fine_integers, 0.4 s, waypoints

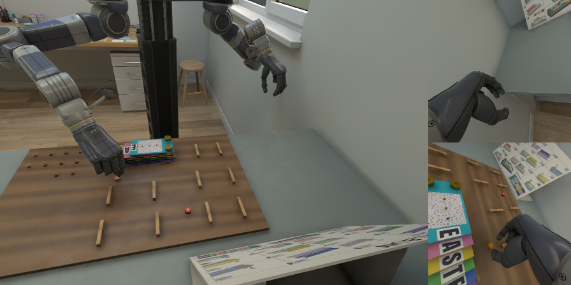R 506 -317 854, 0 0 -100, 87 49 0, 12, tips 15 26 124, 16 64 125, 6 44 73, -10 40 65, -21 39 59. L 391 308 945, 10 3 -99, -94 -34 -11, 30, tips 15 -24 125, 24 -69 125, 6 -69 126, -10 -40 66, -21 -39 60. Base. Camera 1000 -305 1311, -67 41 -62, 47 88 8
50609,-31685,85359,15902,27072,-59,1235,1505,2644,12371,1569,6377,12473,646,4381,7327,-1015,4000,6518,-2117,3908,5876,39103,30800,94490,-24999,17559,-1036,3015,1525,-2387,12457,2364,-6927,12528,597,-6879,12572,-972,-4016,6606,-2148,-3927,5967,0,0,0

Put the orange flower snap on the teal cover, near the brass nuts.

50623,-31556,82655,15789,27149,-64,1491,1528,2557,12440,1502,6722,12503,641,4354,7477,-987,4009,6584,-2107,3940,5938,39093,30793,94495,-24998,17559,-1037,3007,1513,-2412,12454,2360,-6903,12505,592,-6854,12567,-972,-4029,6561,-2133,-3898,5961,2,4,0
